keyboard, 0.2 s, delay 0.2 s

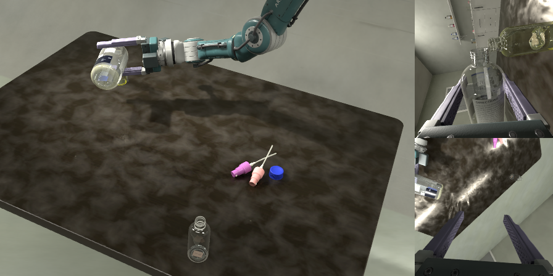R -142 361 949, 0 90 -44, 34 -42 -84, 80. L -221 639 1111, -99 12 -8, 12 99 -3, 67. Camera 749, 4 62 78, 100 -6 0

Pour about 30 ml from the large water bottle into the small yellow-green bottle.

L> f2 i2 x3
